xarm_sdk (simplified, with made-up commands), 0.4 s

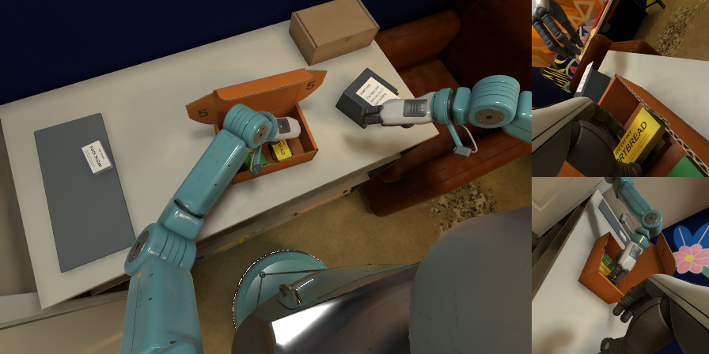R 432 -248 892, 35 -4 -94, 35 93 9, 35, tips 15 22 124, 21 72 126, 4 72 125. L 499 -37 790, 29 1 -96, -4 100 0, 35, tips 16 -19 125, 21 -69 125, 4 -69 125. Base. Camera 207 145 1454, 28 -17 -95, -30 -95 8
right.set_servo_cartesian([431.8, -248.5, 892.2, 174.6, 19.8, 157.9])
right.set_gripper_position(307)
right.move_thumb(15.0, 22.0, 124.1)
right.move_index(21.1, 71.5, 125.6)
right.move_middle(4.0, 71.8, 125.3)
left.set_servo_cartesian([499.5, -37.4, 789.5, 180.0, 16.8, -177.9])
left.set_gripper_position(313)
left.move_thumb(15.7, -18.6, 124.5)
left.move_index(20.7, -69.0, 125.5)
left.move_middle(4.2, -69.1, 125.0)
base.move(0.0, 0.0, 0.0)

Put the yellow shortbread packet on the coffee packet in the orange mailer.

right.set_servo_cartesian([431.8, -248.5, 892.1, 174.6, 19.8, 157.9])
right.move_thumb(15.0, 22.5, 124.1)
right.move_index(21.0, 71.4, 125.2)
right.move_middle(3.9, 72.1, 125.5)
left.set_servo_cartesian([499.7, -37.3, 786.3, 180.1, 16.8, -177.9])
left.set_gripper_position(179)
left.move_thumb(15.8, -27.0, 123.3)
left.move_index(20.3, -63.9, 124.2)
left.move_middle(4.3, -66.1, 124.0)
